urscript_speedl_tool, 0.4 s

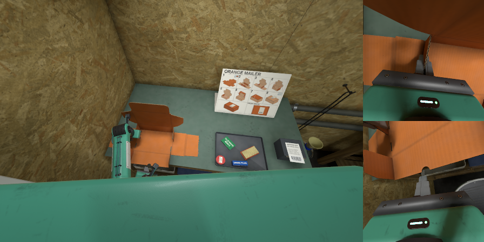R -209 858 209, -26 74 62, 91 40 -11, 0. L -289 825 421, 6 92 39, 99 0 -15, 3. Base. Head -3 58. Camera 852, 0 84 54, 100 0 0

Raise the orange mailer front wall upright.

speedl(in_tool([0.069, -0.024, -0.024, -0.01, -0.15, 0.00]), a=5) # right
rq_move(255) # right
speedl(in_tool([0.000, 0.000, 0.000, 0.00, 0.00, 0.00]), a=5) # left
rq_move(255) # left
set_base([0.000, 0.000, 0.000])
set_head([0.00, 0.00])
